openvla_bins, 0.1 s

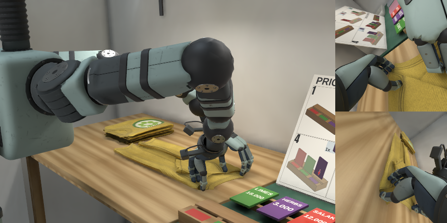R 81 183 1164, 5 96 28, -31 -25 92, 37, tips 13 14 104, 18 64 105, 3 64 105, -11 65 102. L 180 159 1234, 6 97 23, -85 -7 52, 38, tips 12 -14 104, 18 -65 105, 3 -65 105, -10 -65 102. Base. Camera 465, -5 -97 -23

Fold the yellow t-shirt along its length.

128 128 128 128 128 128 107 128 130 128 128 125 128 128 125 128 128 125 128 128 128 128 128 128 128 109 128 125 128 128 130 128 128 130 128 128 130 128 128 128 128
